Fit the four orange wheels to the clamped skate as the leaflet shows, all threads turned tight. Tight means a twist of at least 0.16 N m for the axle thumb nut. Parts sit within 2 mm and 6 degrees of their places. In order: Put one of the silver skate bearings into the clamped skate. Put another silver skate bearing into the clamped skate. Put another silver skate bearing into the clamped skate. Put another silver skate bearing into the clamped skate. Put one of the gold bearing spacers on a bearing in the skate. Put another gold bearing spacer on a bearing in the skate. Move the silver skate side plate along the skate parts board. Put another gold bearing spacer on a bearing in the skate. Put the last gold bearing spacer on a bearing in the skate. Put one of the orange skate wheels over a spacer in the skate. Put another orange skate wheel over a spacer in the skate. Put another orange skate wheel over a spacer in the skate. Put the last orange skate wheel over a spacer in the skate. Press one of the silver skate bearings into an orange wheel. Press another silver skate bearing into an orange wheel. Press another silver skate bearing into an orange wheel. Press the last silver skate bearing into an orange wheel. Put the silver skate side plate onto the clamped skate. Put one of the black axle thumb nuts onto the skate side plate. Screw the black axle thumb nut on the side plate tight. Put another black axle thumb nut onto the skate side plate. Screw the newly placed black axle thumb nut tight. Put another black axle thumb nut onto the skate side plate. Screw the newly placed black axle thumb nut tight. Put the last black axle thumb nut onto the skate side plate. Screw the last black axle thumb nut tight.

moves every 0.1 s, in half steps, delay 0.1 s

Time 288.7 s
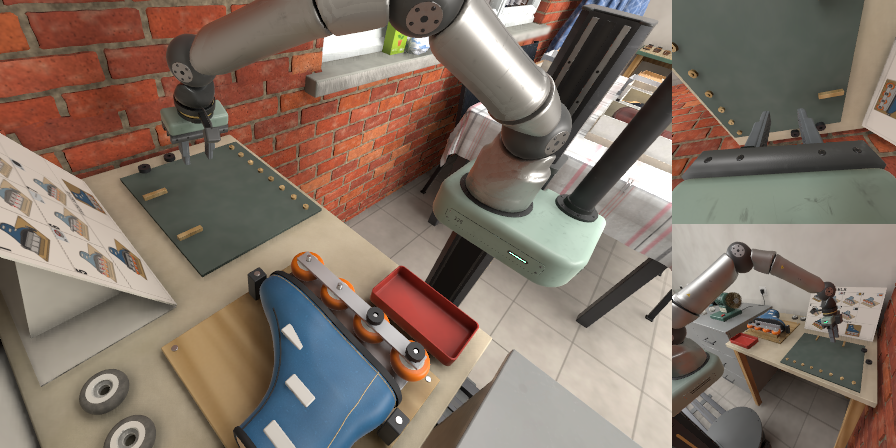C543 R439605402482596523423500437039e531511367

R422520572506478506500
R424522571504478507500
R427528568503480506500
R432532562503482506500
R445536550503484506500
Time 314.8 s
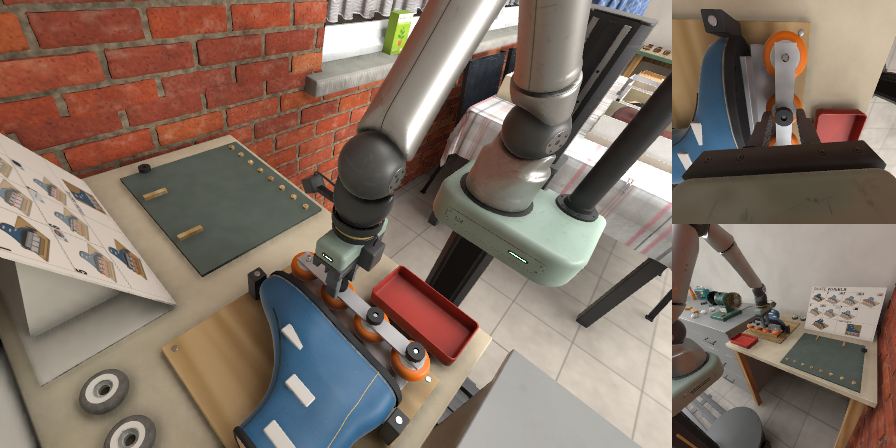C543 R519607325500600500555500584035e561480369

R500500500500398500500
R499500499500398500500
R500500500500398500500
R500500500500400500500
R500500500500412500500
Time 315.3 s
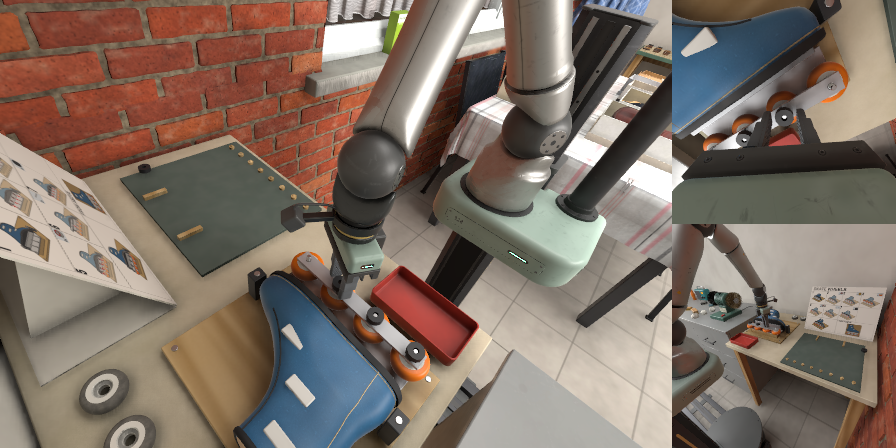C543 R519606325500600500462500592035e555482377

R500500500500432500500
R500500500500462500500
hold
R500500500500498500500
hold
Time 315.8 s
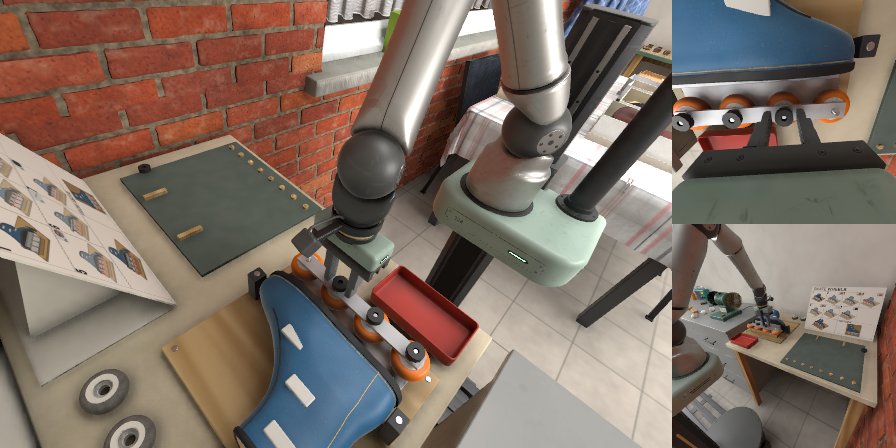C543 R519606325500600500427500569035e552484381

R500500500500506500487
R500502500500528500500
R500500500500554500500
R500500500500580500500
R500500500500596500500
